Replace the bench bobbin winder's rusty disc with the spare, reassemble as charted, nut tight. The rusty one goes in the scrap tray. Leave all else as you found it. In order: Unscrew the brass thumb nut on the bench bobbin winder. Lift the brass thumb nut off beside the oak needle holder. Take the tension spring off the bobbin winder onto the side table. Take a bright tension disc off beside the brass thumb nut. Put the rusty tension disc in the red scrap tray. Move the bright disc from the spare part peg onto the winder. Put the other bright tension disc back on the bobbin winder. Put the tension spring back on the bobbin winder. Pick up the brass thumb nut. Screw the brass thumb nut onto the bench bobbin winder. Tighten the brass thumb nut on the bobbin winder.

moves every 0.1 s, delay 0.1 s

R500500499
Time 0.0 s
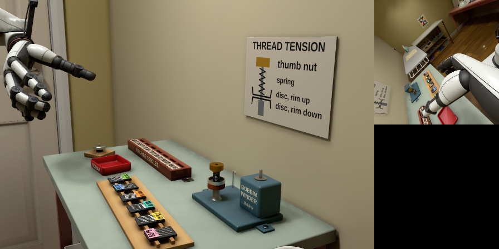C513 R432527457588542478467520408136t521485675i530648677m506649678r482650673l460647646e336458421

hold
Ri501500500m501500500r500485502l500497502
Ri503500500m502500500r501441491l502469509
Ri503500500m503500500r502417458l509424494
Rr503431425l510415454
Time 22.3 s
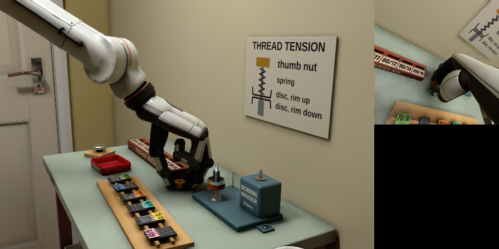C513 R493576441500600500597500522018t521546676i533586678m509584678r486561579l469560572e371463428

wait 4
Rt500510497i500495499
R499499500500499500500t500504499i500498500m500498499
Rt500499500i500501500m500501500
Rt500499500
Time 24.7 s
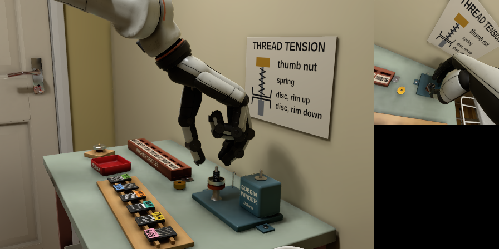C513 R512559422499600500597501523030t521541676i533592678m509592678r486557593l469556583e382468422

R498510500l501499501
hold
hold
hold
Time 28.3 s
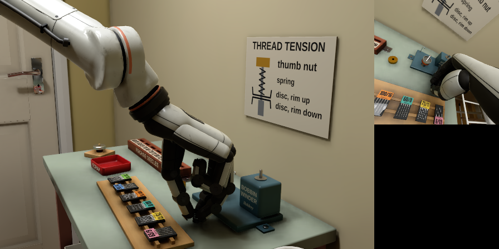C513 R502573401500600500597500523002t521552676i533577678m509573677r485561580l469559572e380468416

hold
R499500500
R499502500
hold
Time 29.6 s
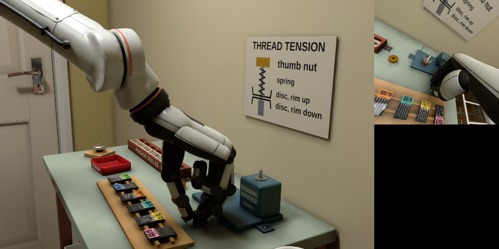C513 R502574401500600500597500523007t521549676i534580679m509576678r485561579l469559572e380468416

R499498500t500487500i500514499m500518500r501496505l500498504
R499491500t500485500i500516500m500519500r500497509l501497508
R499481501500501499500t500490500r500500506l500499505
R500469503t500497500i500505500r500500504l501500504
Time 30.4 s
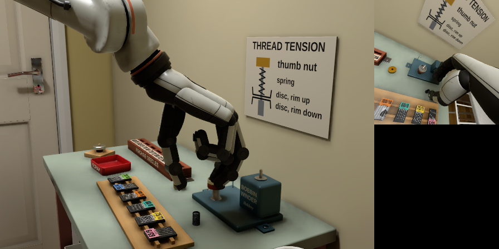C513 R505557407501600500598499522044t521534676i534599678m509598678r486558591l470556582e376466419

R519495543
R513518530l501499501
R505533513l501499501
R500533502
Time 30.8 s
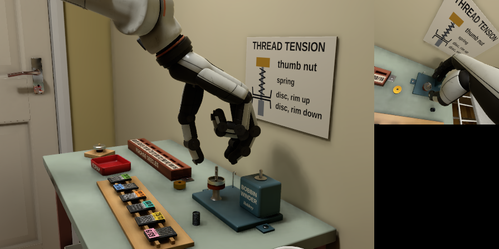C513 R512559422500600499598501522044t521534676i534599678m509598678r486557594l470556584e382468422

R499522500
R499510499
hold
hold
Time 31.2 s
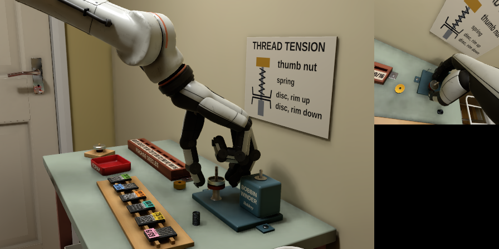C513 R512567422500600500598500522044t521534676i534599678m509598678r486557594l470555585e383469422

R498499500
Rt500502500i500497500m500497500
R499499500500499500500t500505500i500495500m500495500
Ri500495500
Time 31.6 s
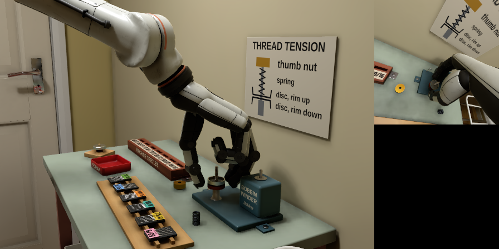C513 R512567422500600500598500522041t521535676i534597678m509597678r486557594l470555585e383469422

R499499500500499500500t500504500i500495500m500495500
Rt500504500i500495500m500495500
Ri500495500m500495500
Rt500504500i500495500m500495500
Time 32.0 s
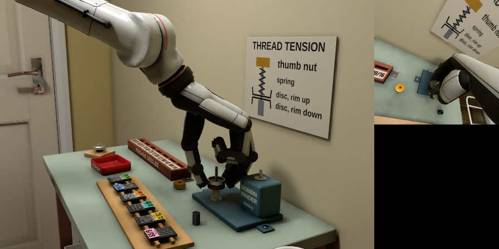C513 R512567422500600500597500523029t521540676i534591678m509591678r486557594l470555585e383469422

Rt500501500i500499500m500499500
Rt501506499i499498499m500498499r500500498l500500499
Rt501511497i499496498m500496498r500500496l501500496
Rt501514496i499494498m500494497r500500496
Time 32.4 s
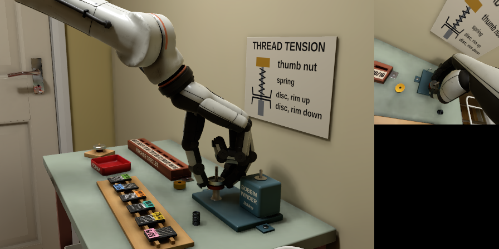C513 R512567422500600500597500523027t521541677i533589678m509589678r486557592l470555583e383469422

Rr500500496l501501496
R499496500t501513497i499492498m500493497r500500496l501501496
R499491500r500500496
R499486500r500501496l500501497
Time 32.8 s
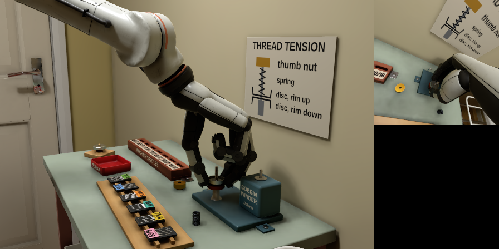C513 R512566422500600500597500523025t522542676i534589678m509589677r486557587l471556578e383469422

R499483500i499493498r500501496l500501497
R498482500
R498481501m499494498r499501496l500501497
R492482507
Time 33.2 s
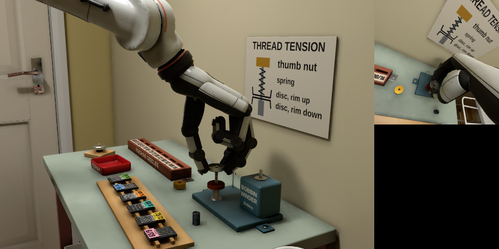C513 R511558422500600500597500523025t521542676i534589678m509589677r486558582l470558574e381467422

R481488520
R471497531500501500500r500502498l500501499
R466506536
R468515533
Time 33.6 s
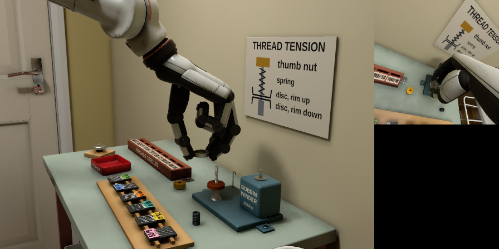C513 R501557434501600500597499522025t521542676i534589678m509589677r486560580l469559572e370463426

R476522526
R484523516
R492519507
R497511502
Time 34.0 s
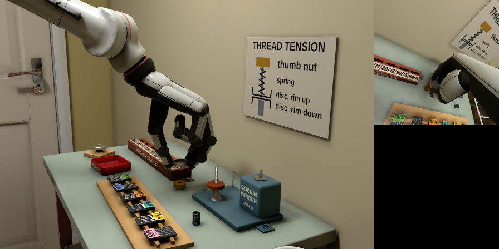C513 R494566441501600500597499522025t521542676i534589678m508589677r486560580l469559572e366461428

hold
R499500500
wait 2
R500504499
R500509499
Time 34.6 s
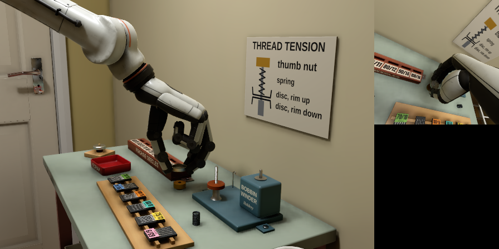C513 R493568442500600500597500522025t521542676i534589678m509589677r486560580l469559572e367462428

R499512499
R499511500
R499510500
R499507500
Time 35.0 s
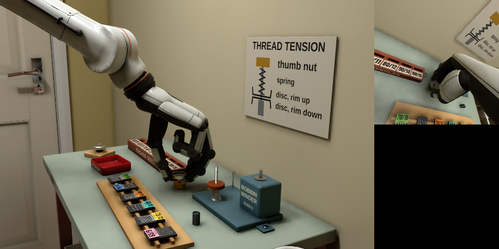C513 R494573442500600500597500522025t521542676i534589678m508589677r486560580l469559572e369462428

R499503499
hold
R499499500
hold
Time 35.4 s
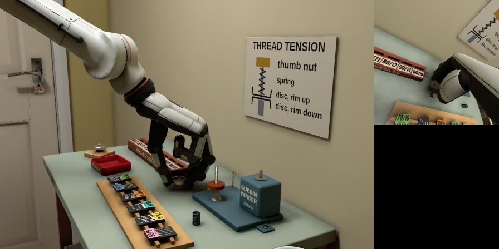C513 R493574442500600500597500522025t521542676i534589678m508589677r486560580l469559572e370463428

Rt500510498i499495499m500495499r500501500
Rt500503499i500498499m500498499
R500499500500499500500t500499500i500501500m500501500r500499500
Rt500499500r500499500
Rt500499500i500502500m500502500
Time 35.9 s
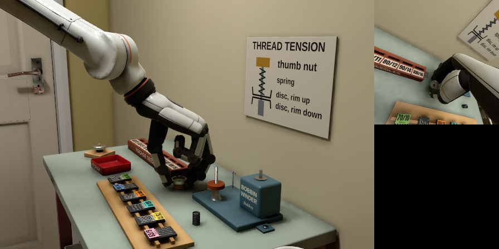C513 R494574442500600500597500523028t521540677i534590678m509590678r486560580l469559572e370463428

Rt500498500i500503500m500503500
Rt500495500i500507500m500507500r500500502l500499502
Rt500494500i500507500m500507500r500497504
R499498499t500496500r500498508l501497507
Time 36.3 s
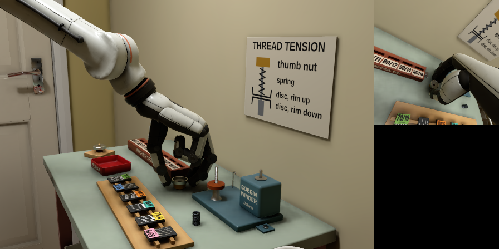C513 R494574442500600500597500523040t521535677i534596678m509596678r486559582l469558574e370463428

R499492499500501500500l501498505
R499484499m500501500r500500504
R500474499500501500500r500500503l501498504
R502467496i499501500r500500503
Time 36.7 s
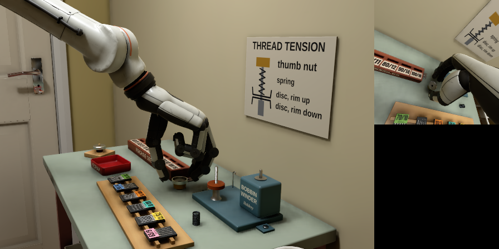C513 R494568441500600500598500522043t521534677i534598678m509599678r486557589l469556580e367462428

R510463488r500500503l501499503
R518465479r499500503l500501502
R526474470r499500503
R530486466l500501502
